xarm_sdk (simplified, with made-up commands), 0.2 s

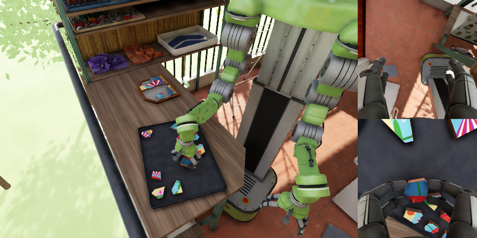R 464 -142 39, 0 0 -100, 20 -98 0, 36, tips 18 -26 130, 18 26 130, -18 25 130, -18 -26 131. L 396 291 39, 0 0 -100, 0 -100 0, 126, tips 18 74 147, 18 -74 147, -18 -74 147, -18 74 147. Base. Camera 875 202 872, -51 -48 -72, -68 73 -1
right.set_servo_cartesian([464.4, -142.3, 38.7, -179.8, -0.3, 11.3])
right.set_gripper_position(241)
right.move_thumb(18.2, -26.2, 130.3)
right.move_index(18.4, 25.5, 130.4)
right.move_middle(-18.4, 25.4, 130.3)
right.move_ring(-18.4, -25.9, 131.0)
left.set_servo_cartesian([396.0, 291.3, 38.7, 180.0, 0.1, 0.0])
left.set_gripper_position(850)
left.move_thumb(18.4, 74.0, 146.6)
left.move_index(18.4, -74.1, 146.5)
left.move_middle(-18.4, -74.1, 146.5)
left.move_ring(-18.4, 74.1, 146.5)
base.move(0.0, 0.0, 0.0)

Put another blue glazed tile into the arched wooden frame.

right.set_servo_cartesian([454.1, -200.1, 43.3, -179.9, 0.3, -9.6])
right.set_gripper_position(140)
right.move_thumb(18.2, -21.1, 128.1)
right.move_index(18.4, 16.8, 127.2)
right.move_middle(-18.4, 16.6, 127.3)
right.move_ring(-18.4, -15.7, 126.8)
left.set_servo_cartesian([396.0, 290.8, 38.9, 180.1, 0.0, 0.0])
base.move(-0.1, -0.1, 0.0)
